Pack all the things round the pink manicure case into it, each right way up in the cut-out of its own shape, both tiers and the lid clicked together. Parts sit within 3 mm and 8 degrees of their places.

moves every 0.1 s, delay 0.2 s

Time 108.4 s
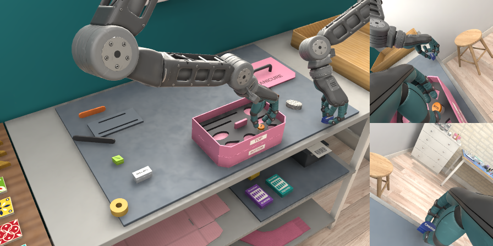C540 R609692483501600501552500414016t515532624i523563625m506563625r489543556e659598539 L551677460502600499415501447023t514472624i524434626m506434625r490460566e459593408

hold
R500493499502505502500 L499491500499498502500t501506500i500494500m500494500
R500485498505510504500 L496483500497495505500t501508500i500493500m500492500
R499480497508514504500 L488479498494492509500i500494500
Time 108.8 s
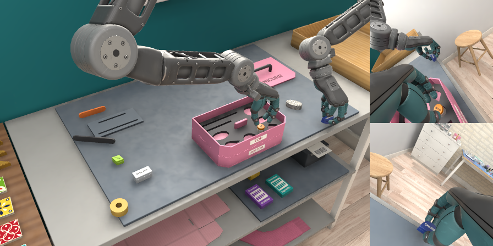C540 R609692483501600501552500414016t515532624i523563625m506563625r489543556e659598539 L552676460502600499415501447023t514472624i524434626m506434625r490460566e459592408

R496479496511517504500 L477483497492489511500t500503500
R489478494513521504500 L468488496491488512500
R485479491514524504500 L465495495491487511500
R481482490514526503500 L463499494491486510500
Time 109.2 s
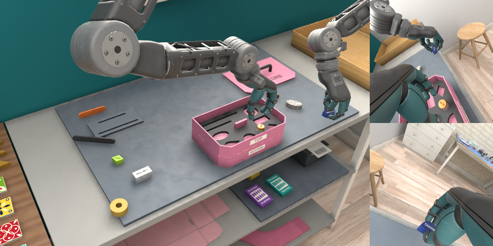C540 R608685483496599512535512407016t515532624i523563625m506563625r489543556e664592538 L546669460492599491422488439038t515479624i524427626m506427625r490460566e460589404

R477486489513526501500e504499465 L460502493491485509500
R474489488512527500500 L459503494492485507500
R473491488511528499500 L459504493494484505500
R473493489509528499500t501512497m500493497 L458504494496484504500
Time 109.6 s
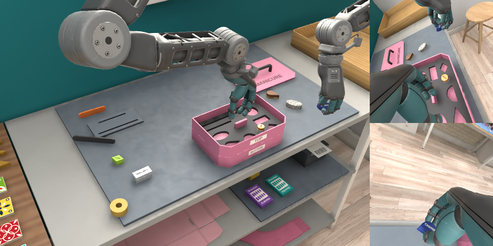C540 R601678480501595531501531405016t515532624i523563625m506563625r489543556e668589529 L531667457482595476438470428038t515480624i524427626m506426625r490460566e456583402

R473495489506529498500 L458504493497483503500
R473496490504529498500 L458503493498483501500
R473496490503529498500 L458503492499483501500
R473496490502529499500 L457503492500483501500
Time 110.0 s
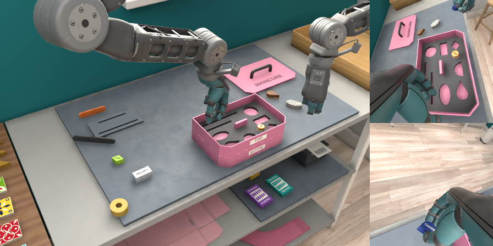C540 R591675476517590539465543417016t515532624i523562625m506562625r489543556e665591512 L514669454484592465457461418038t515480624i524427626m506426625r490460566e446574403

R473496490502529499500 L458504492500482500500
R474496491501529499500 L458504493500482500500
R474497492501529499500e483506478 L457503492501483500500
R474497492501530499500e482506481 L457503492502483501500
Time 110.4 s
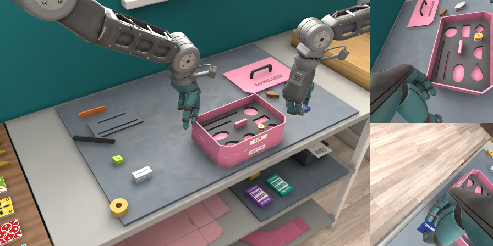C540 R581673471534589531435546440016t515532625i523562625m506562625r489543556e660592497 L497670450493592461479460411038t515480624i524427626m506426625r490460566e435560409

R473496493501530499500e482507484 L457503492503483501500
R475496491500529500500e482506484 L458503491505483500500
R475496492500529500500e483503481 L459504490507483501500
R475496492500529501500e484502483 L459504490509483502500
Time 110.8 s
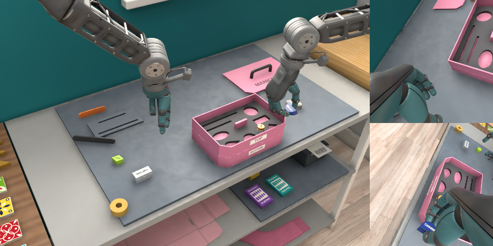C540 R571672467546588515417548472016t515532625i523562625m506562625r489543556e652594488 L480671447502592462501462408038t515480624i524427626m506426625r490460566e426549418

R475496491500529502500e485503487 L460504490511484503500
R475497492501529504500e487502489 L462507491512486503500
R475497491501529506500e488504493 L465510491513486504500
R476500489502529507500e489507499 L471515491513487505500
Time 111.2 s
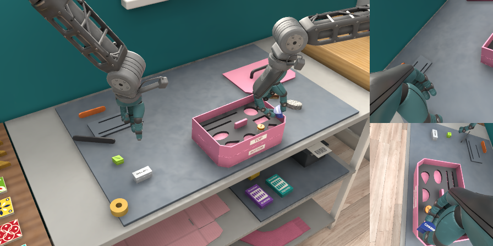C540 R561670463547588496412547508016t515532625i523562625m506562625r489543556e645595482 L464673443507596474523473407038t515480624i524427626m506426625r490460566e422542424

R477503490503528509500e487514507 L477520493513489505500
R479508491505527510500e486514507 L487521496510492505500
R481512492506525510500e486508499 L495518498507494504500
R486515493507522509500e487502492 L499510500504496502500
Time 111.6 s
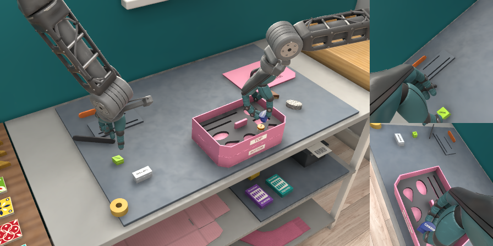C540 R550670458533592481419538544016t515532625i523562625m506562625r489543556e640598481 L451679441504600493541492409038t515480624i524427626m506426625r490460566e425547419

R491517495506519507500 L499504500
R496517497506516506500
R499515499505513505500
R501512499505510504500
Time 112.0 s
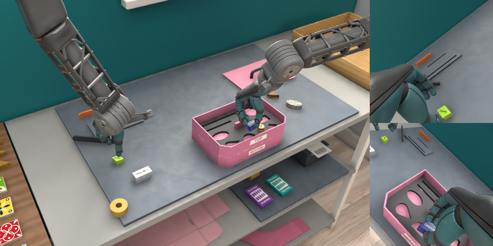C540 R543676456516597483433524571016t515532625i523562625m506562625r489543556e635601479 L449684441501600500546500411038t515480624i524427626m506426625r490460566e429553414

R500510500504508503500
R500506500502505502500
hold
hold
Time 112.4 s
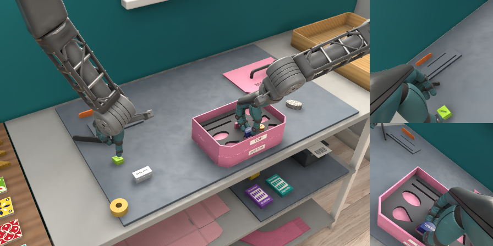C540 R543682455507599488444514582016t515532625i523562625m506562625r489543556e632601478 L449684441501600500546499411038t515480624i524427626m506426625r490460566e429553414

hold
R500501500501500499500 L500512500
R500503501 L501524500
R501503501501500499500 L502528500
